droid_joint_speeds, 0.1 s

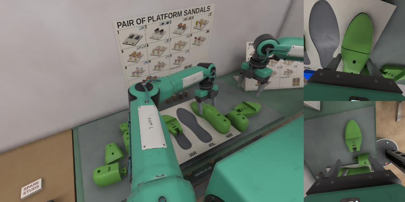R joints 103 77 -95 124 -84 94 -43, 449 -381 169, 0 0 -100, -100 -1 0, 85. L joints 88 -13 -97 62 -75 86 -102, 518 -215 62, -25 -2 -97, 7 -100 0, 80. Torso joints 587. Base. Camera 84 257 614, 73 -28 -62, -42 -90 -8

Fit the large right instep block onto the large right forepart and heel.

[-0.01, -0.01, 0.00, -0.02, 0.00, 0.00, -0.01, 0.23, -0.05, -0.02, -0.03, -0.05, -0.03, -0.03, -0.03, 0.36, -0.001, 0.000, 0.000, 0.00]
